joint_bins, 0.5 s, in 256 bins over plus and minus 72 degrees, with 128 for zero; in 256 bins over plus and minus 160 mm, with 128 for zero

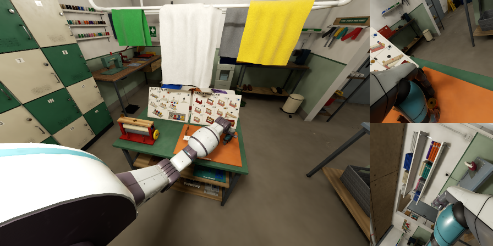R joints -28 20 50 136 53 -12 87, 396 -562 411, 91 39 15, 39 -92 3, 119, tips 21 -14 152, 30 130 154, 6 130 155. L joints 46 13 -17 74 16 -66 7, 853 193 38, -1 0 -100, -99 10 1, 36, tips 22 -30 153, 30 -86 154, 5 -87 154. Torso joints 540. Base. Head 37 39. Camera 133 52 749, 62 47 -63, 61 -79 0

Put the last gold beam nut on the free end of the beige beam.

128 128 128 128 128 128 128 255 128 128 128 128 128 128 128 128 128 128 128 128 127 128 129 128 0 130 106 122 128 143 124 129 136 126 128 128 128 128 128 128
